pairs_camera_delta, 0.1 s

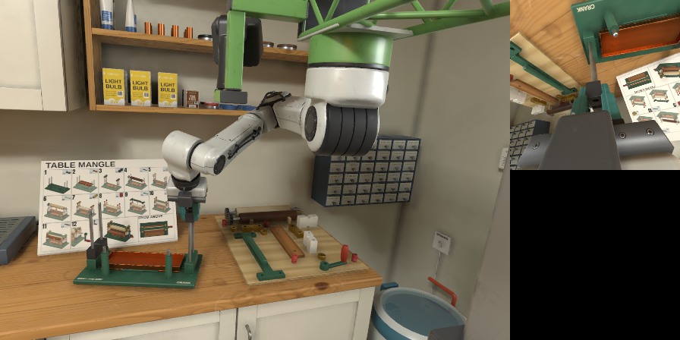R -177 121 877, -6 74 67, -100 -5 -3, 24. Base. Camera 1423, 6 -97 -23

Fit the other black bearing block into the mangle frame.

position x=+0 y=+3 z=+1 rotation rx=+0.1 ry=+0.0 rz=+0.0 grip=-11 | base forward=+0 left=+0 turn_left=+0.0
